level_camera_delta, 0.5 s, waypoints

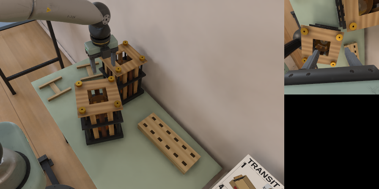R -113 608 623, 1 100 1, 86 -1 50, 70. Base. Camera 985, 5 78 62, 100 -6 0

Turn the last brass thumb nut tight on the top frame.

R480463473499477501500 B500500500
